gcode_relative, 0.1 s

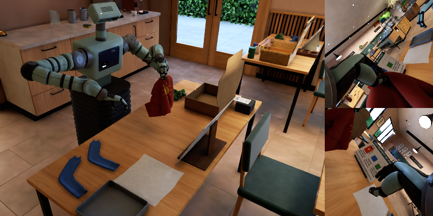R 461 -293 262, 29 17 -94, 81 47 33, 29, tips 13 19 105, 18 60 106, 4 60 105. L 490 52 336, 36 -25 -90, -74 51 -44, 0, tips 14 -28 104, 18 -41 105, 3 -40 105. Base. Camera 1300 -1157 968, -48 72 -50, 82 57 2

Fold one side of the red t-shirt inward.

T1 G91 G1 X0.0 Y0.0 Z0.0 A0.0 B0.0 C0.0 S28.9
T2 G91 G1 X3.5 Y4.0 Z12.3 A-0.5 B-0.8 C-2.0 S0.0
